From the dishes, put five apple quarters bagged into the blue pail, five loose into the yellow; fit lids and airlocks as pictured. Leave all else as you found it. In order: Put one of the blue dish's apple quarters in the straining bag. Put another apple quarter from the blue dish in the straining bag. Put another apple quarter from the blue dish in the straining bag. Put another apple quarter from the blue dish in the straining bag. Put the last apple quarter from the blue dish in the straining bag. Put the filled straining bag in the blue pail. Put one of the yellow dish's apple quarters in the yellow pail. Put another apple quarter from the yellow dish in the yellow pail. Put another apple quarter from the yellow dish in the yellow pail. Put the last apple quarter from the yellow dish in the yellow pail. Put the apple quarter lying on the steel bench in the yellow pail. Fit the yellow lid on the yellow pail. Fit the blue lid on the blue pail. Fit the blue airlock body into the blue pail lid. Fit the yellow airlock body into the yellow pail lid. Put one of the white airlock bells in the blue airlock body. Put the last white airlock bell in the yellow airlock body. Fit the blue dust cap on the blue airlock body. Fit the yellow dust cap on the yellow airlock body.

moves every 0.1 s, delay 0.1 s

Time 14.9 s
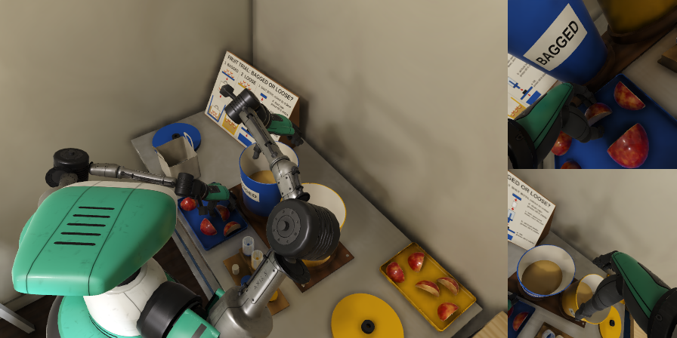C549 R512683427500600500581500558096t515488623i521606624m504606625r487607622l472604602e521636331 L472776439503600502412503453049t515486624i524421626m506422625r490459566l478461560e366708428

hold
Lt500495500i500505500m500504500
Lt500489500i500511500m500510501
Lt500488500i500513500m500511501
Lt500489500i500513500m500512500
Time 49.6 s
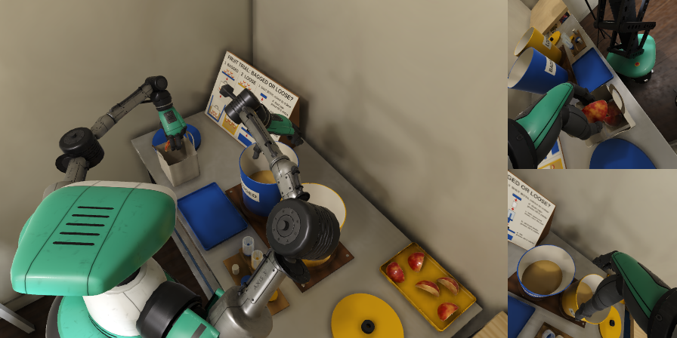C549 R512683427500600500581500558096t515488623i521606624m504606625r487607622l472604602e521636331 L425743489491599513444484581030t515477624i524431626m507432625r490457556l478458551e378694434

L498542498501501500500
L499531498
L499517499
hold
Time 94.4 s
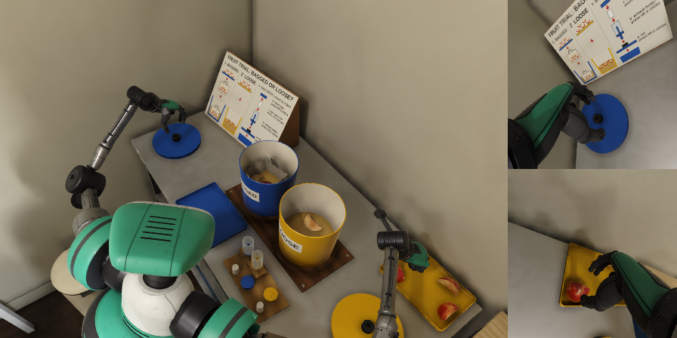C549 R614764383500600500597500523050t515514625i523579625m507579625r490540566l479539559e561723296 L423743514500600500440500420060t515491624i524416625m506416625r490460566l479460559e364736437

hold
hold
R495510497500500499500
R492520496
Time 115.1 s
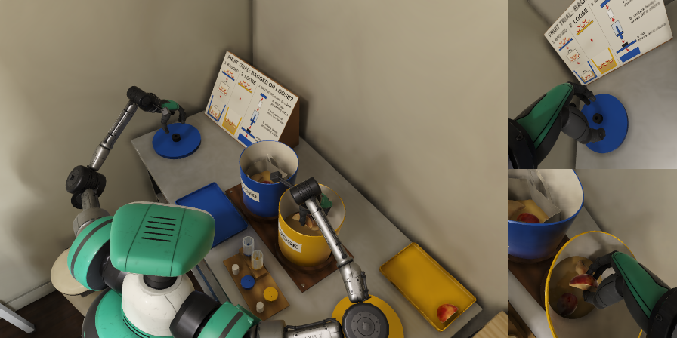C549 R540742407490599486560517578028t515524624i524568625m506567625r490543556l478541551e560709317 L423743514500600500440500420060t515491624i524416625m506416625r490460566l479460559e364737437

R500518499
hold
hold
R500500500
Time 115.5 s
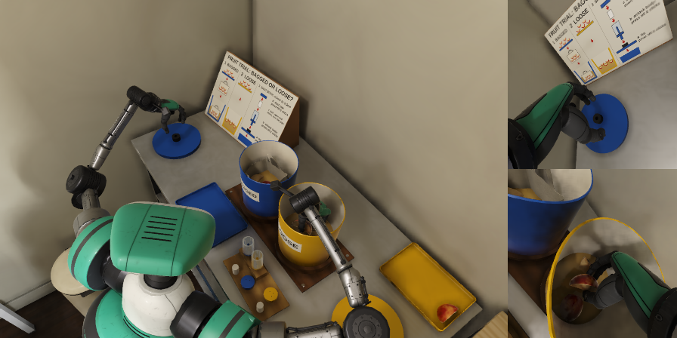C549 R540749407490599487560517578028t515524624i524568625m506567625r490543556l478541551e561713316 L423743514500600500440500420060t515491624i524416625m506416625r490460566l479460559e364737438

Rt501514497i499492498m500495499
Rt500505499i499497499m500498499
R500498500t500499500i500501500m500501500
Rt500499500i500501500m500501500
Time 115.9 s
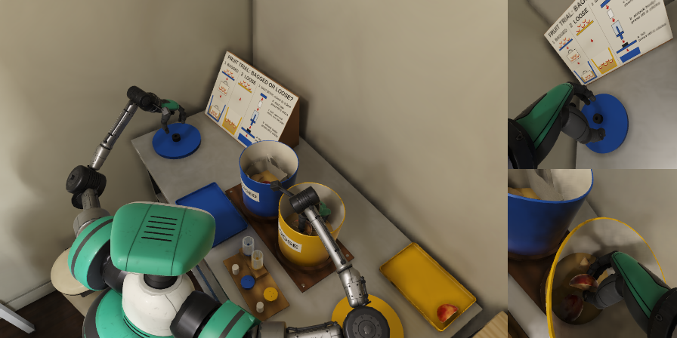C549 R540749407489599487560517578030t515523624i524569625m506568625r490543556l478541551e561713316 L423743514500600500440500420060t515491624i524416625m506416625r490460566l479460559e364737438

R499495500t500498500i500502500m500502500
R499483499t500498500i500502500m500502500
R500467500t500495500i500506500m500506500r500499502l500499501
R500450500t500493500i500509500m500509500r500496503l501498505
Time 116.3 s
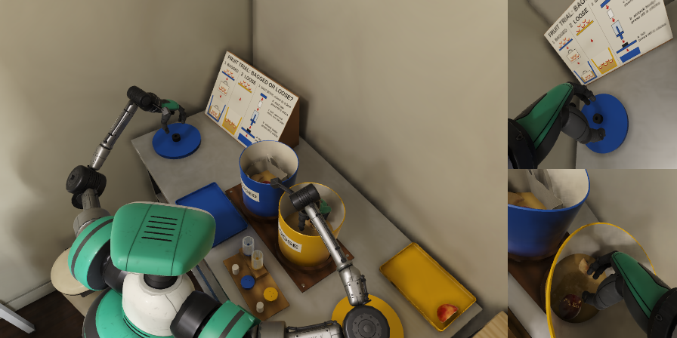C549 R540744407490599487560517578034t515521624i524571626m506570625r490543556l478541551e561712316 L423743514500600500440500420060t515491624i524416625m506416625r490460566l479460559e364737438

R502439499i500507500m500508500r500499505l500499504e493477509
R511437494500505500500r500499504l500499503e492475505
R524444486500510500500r500500506l500499505e493478498
R541466477501517499500r500499505l501499504
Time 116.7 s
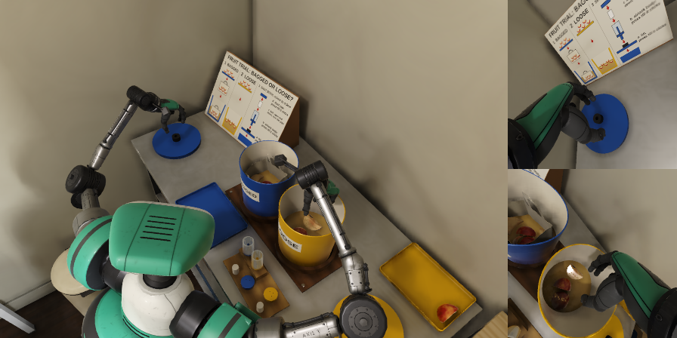C549 R543720406489599487563517576049t515515624i524579626m506579625r490541561l478540555e558703319 L423743514500600500440500420060t515491624i524416625m506416625r490460566l479460559e364736437

R554485471502523498500r500500504l501500504
R560499467501526497500r500500502
R561504466501526497500
R559510467500526497500e502509477
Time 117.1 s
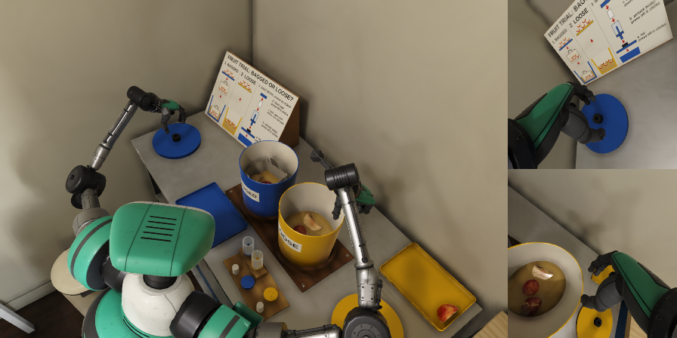C549 R565714394488599493584514552049t515514624i524579626m506579625r490540566l479539560e558703311 L423743514500600500440500420060t515491624i524416625m506416625r490460566l479460559e364737437

R557518468500527497500e502510480
R555526470500527496500e502513482
R553534471500526496500e502514484
R550539472499526496500
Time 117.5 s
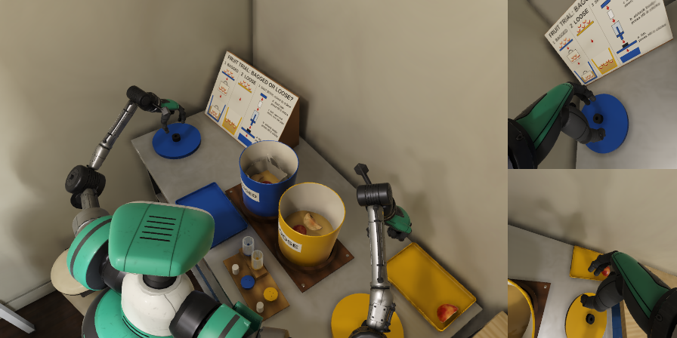C549 R589722382490599499598510516049t515514624i524579626m506579625r490540566l479539560e559708303 L423743514500600500440500420060t515491624i524416625m506416625r490460566l479460559e364736437

R549541474499526496500
R548542474499526496500
R548542473499526496500
R548541474499526496500
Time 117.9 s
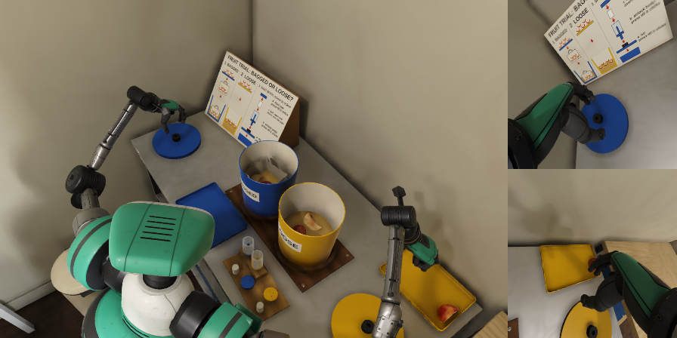C549 R610739371493600501598507479049t515514624i524579626m506579625r490540566l479539560e560714299 L423743514500600500440500420060t515491624i524416625m506416625r490460566l479460559e364736437

R548541474498526496500e502507509
R548541474498525496500e503504517
R546539476498524496500
R537532480498520497500
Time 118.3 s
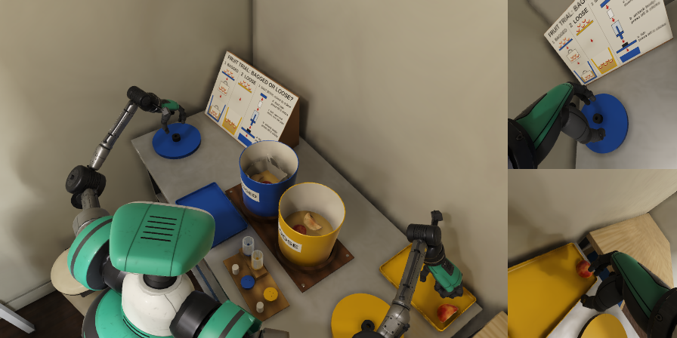C549 R631756360497600501583503445049t515514624i524579626m506579625r490540566l479539560e561717303 L423743514500600500440500420060t515491624i524416625m506416625r490460566l479460559e364737437

R526524485499515497500
R514512493
R505504498499502498500
hold
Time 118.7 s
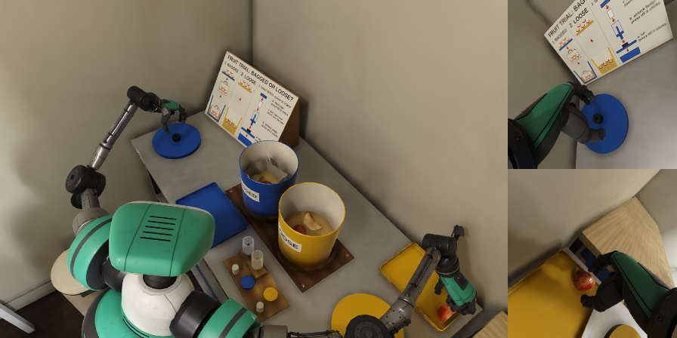C549 R640764355499600500573501431049t515514624i524579626m506579625r490540566l479539560e562720311 L423743514500600500440500420060t515491624i524416625m506416625r490460566l479460559e364736437

hold
hold
hold
R500500501
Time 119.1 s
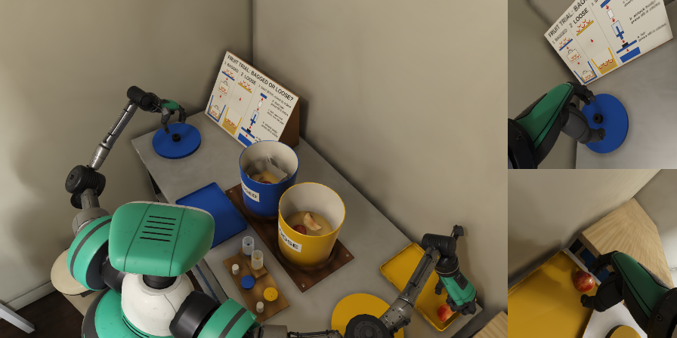C549 R640764355500600499572500431049t515514624i524579626m506579625r490540566l479539560e562720312 L423743514500600500440500420060t515491624i524416625m506416625r490460566l479460559e364736437

hold
hold
hold
R502507496501506500500
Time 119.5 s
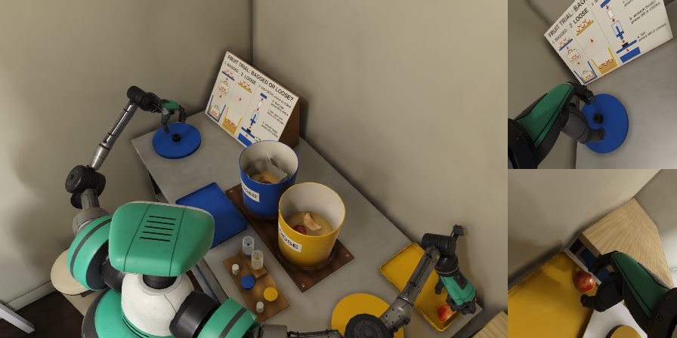C549 R641764355500600499572500431049t515514624i524579626m506579625r490540566l479539560e562720312 L423743514500600500440500420060t515491624i524416625m506416625r490460566l479460559e364736437

R504515492501512500500
R503520494500510500500
R501519498500505500500
R497512504
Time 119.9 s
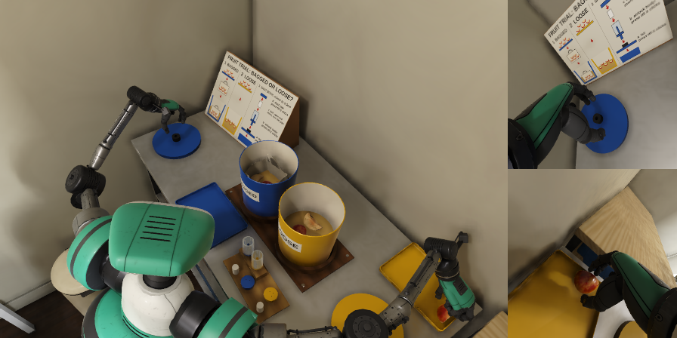C549 R642771353500600500564500423049t515514624i524579626m506579625r490540566l479539560e562722315 L423743514500600500440500420060t515491624i524416625m506416625r490460566l479460559e364736437

R494505508
R495506508
R497510504
R499508501
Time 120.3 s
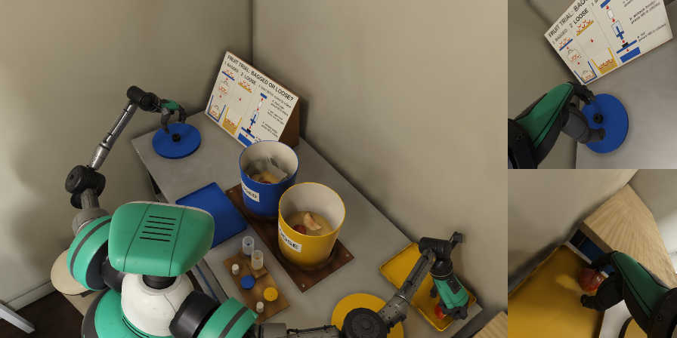C549 R640774356500600501563501422049t515514624i524579626m506579625r490540566l479539560e562723316 L423743514500600500440500420060t515491624i524416625m506416625r490460566l479460559e364736437

hold
hold
hold
hold
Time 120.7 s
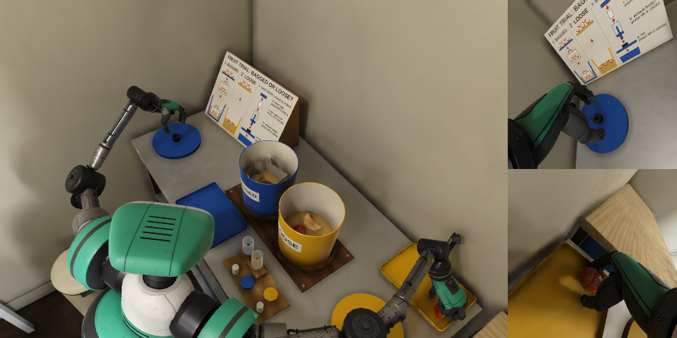C549 R640776356500600501563501422049t515514624i524579626m506579625r490540566l479539560e562724316 L423743514500600500440500420060t515491624i524416625m506416625r490460566l479460559e364736437

hold
hold
hold
Rt500506500i499494500m501495500
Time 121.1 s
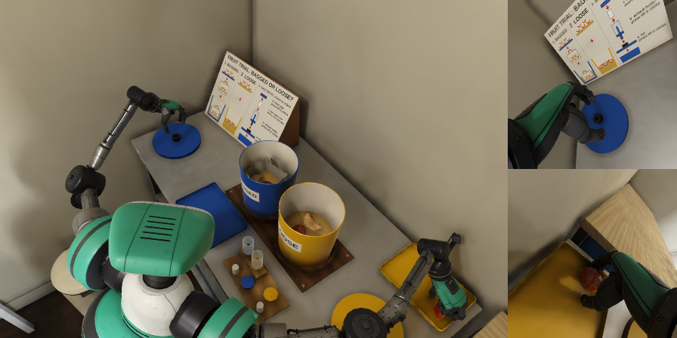C549 R640776356499600501563501422049t515514624i524579626m506579625r490540566l479539560e562724316 L423743514500600500440500420060t515491624i524416625m506416625r490460566l479460559e364736437

Rt500511500i499488500m501489500
Rt500512500i500487500m500488500
Rt500511500i500487500m500488500
Rt500501499i500498499m500500499
